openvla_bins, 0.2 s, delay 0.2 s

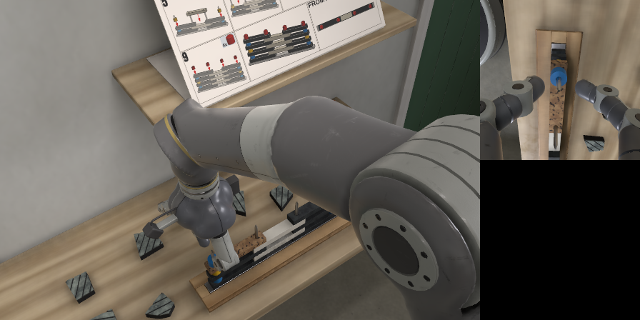R -51 158 855, 5 68 73, -55 -59 59, 33, tips 0 -29 176, 30 125 157, 0 27 178, -30 124 157. Base. Camera 847, -6 -70 -72

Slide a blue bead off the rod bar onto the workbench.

129 135 135 128 128 128 41 128 132 128 128 128 128 128 125 128 128 128 128 128 128 128
